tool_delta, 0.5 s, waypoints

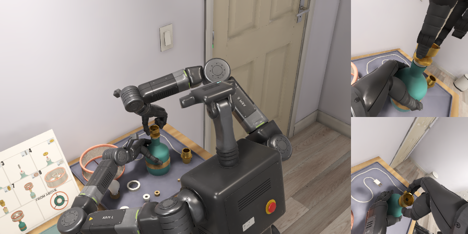R -116 946 1250, 0 100 0, 68 0 74, 46, tips 14 16 124, 24 77 125, 6 78 126, -10 41 61, -22 40 55. L -109 1073 1252, 80 58 15, 17 2 -98, 96, tips 17 13 122, 23 -106 124, 5 -96 126, -12 -96 122, -28 -97 106. Base. Camera 1910, -2 58 81, 100 3 0

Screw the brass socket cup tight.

R501500500501500390501t500500500i500500500m500500500r500501505l500499504 L497499498500500499488t497495501i498508502m500503500r500502501l500500500
